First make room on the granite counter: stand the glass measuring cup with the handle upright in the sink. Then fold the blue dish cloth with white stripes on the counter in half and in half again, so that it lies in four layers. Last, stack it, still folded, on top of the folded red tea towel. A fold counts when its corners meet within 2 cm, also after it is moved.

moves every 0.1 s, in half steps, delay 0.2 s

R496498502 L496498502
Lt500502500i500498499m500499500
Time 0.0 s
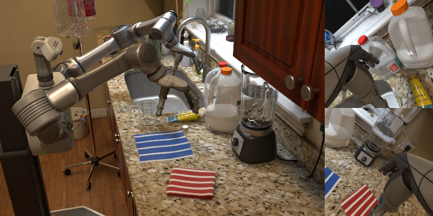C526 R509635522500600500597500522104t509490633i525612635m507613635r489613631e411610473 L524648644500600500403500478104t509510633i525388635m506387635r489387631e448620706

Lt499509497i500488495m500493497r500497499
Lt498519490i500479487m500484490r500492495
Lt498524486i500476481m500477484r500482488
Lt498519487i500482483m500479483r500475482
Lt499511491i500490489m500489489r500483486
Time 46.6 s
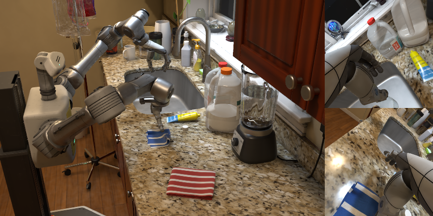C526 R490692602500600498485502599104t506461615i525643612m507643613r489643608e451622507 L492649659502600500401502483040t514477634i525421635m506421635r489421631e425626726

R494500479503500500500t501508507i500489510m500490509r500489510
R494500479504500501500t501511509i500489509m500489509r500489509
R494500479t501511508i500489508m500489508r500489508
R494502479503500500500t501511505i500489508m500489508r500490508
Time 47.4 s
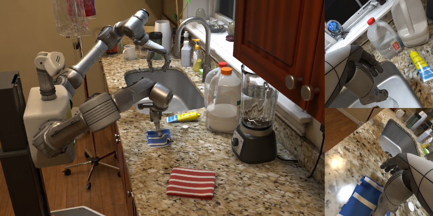C526 R488693594500600502485498599104t508482629i525621630m507622630r489623626e448625498 L492649659502600500401502483040t514477634i525421635m506421635r489421631e425626727

R495504482502498501500t498508503i500490504m500494502
R496508489t500498498i500501500m500500501
R498512493500500500500m500502500
R498512496t500497498i500505498
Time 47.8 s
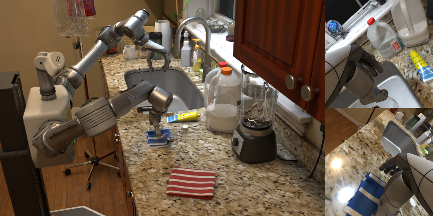C526 R488694590499600503484497599104t508484630i525614633m507617632r489620628e446627495 L492649659502600500401502483040t514477634i525421635m506421635r489421631e425626726

R498508499t500502501m500501499
Rt500510503i500494502m500496500
Rt500502501i500501500m500499500
R497498500i500502499m500501500
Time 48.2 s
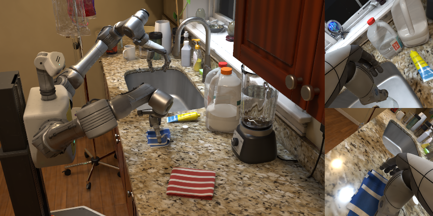C526 R488696589500600503485497599104t508484629i525618632m507619631r489620628e447627494 L492649659502600500401502483040t514477634i525421635m506421635r489421631e425626726

hold
R497502497
R498510493503500500500
R499516492
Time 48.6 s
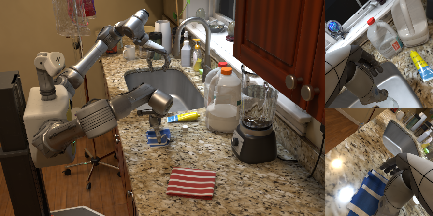C526 R488697589500600503485497599104t508484629i525619631m507620631r489620628e446627494 L492649659502600500401502483040t514477634i525421635m506421635r489421631e425626726

R500518494
R498514499
R497506500
hold
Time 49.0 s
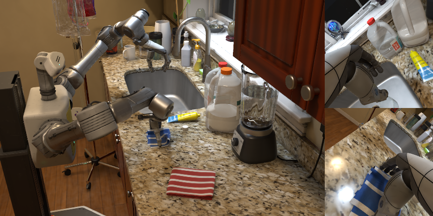C526 R488700588500600504484496599104t508483629i525620631m507620631r489620628e447629493 L492649659502600500401502483040t514477634i525421635m506421635r489421631e425626726

hold
R498498506t500501501i500499501m500498501r500498501
R495496512t501505503i500495503m500495503r500494503
R497496513t501509504i500492504m500492503r500491503
R496496510t501511504i500490504m500490503r500490502
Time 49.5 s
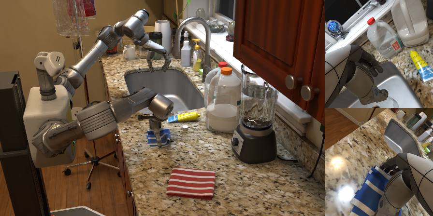C526 R488700589500600504485496599104t508483629i525619631m507618632r489619628e447628494 L492649659502600500401502483040t514477634i525421635m506421635r489421631e425626726

R495498509t501510503i500495502m500496501r500497501
R496500507i500498501m500497501r500497501
R496500505t500501501i500497500m500497500r500497500
R497500503r500497500
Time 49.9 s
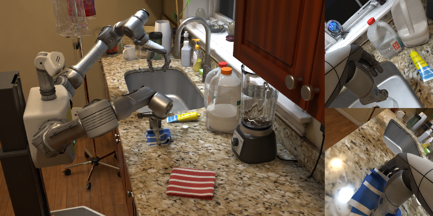C526 R488699591500600504484496599102t509492633i525610635m507610635r489610631e448627495 L492649659502600500401502483040t514477634i525421635m506421635r489421631e425626726

Rt500502501
Rt500509502i500498501m500498500r500498500
R497502500t501523503i500490502m500494500r500496500
Rt501536501i499483502m500491500
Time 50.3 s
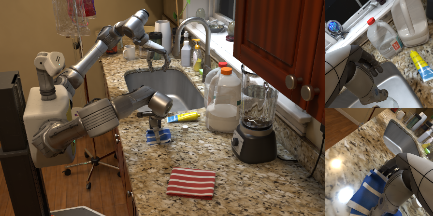C526 R487699592500600504484496599098t509492634i525607636m507607635r489607631e448627496 L492649659502600500401502483040t514477634i525421635m506421635r489421631e425626726

Rt501531500i499486501r500497500
Rt499517499i500494500m500496500r500496500
Rt498502498i500500499m500497500r500494500
Rt500508496i500490497m500486499r500492500
